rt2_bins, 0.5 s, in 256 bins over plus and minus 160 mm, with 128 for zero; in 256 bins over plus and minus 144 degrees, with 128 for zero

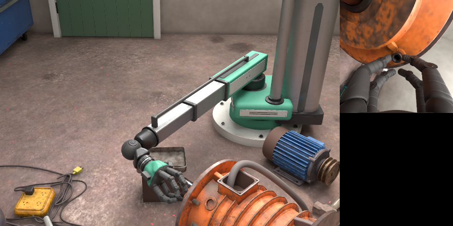R 387 922 287, -71 66 -23, -33 -3 94, 20, tips 19 -17 147, 18 19 146, -18 11 146, -18 -9 145. Camera 349 1907 1184, 6 -86 -51, -100 -6 -1

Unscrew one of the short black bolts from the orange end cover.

0 127 127 132 138 120 130 250 128 140 121 128 111 117 128 113 117 128 143 117
